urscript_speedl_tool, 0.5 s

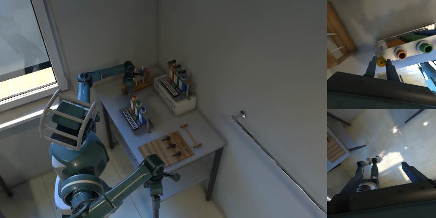R -23 1168 642, 0 100 0, 16 0 -99, 110. L -211 1474 1596, 0 100 0, -1 0 -100, 26. Base. Camera 1640, 1 72 69, 100 -1 0

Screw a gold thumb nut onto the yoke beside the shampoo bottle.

speedl(in_tool([0.000, 0.000, 0.000, 0.00, 0.00, 0.00]), a=5) # right
rq_move(0) # right
speedl(in_tool([0.000, 0.002, 0.009, 0.00, 0.00, 0.00]), a=5) # left
rq_move(223) # left
set_base([0.000, 0.000, 0.000])
